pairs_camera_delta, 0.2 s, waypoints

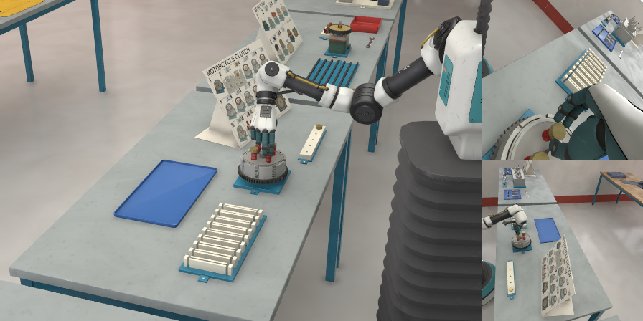R 85 -34 2053, -1 88 47, -11 46 -88, 23, tips 14 27 124, 24 65 125, 5 65 125, -10 41 61, -21 40 55. Base. Camera 1054, 1 -88 -47

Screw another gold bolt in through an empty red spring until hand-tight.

position x=+1 y=+0 z=+0 rotation rx=-0.1 ry=+1.4 rz=+0.6 grip=-7 thumb thumb_x=+1 thumb_y=+1 thumb_z=+0 index index_x=+0 index_y=-3 index_z=+0 middle middle_x=+1 middle_y=-4 middle_z=+0 ring ring_x=+0 ring_y=-1 ring_z=+5 little little_x=+1 little_y=-1 little_z=+5 | base forward=+0 left=+0 turn_left=+0.0
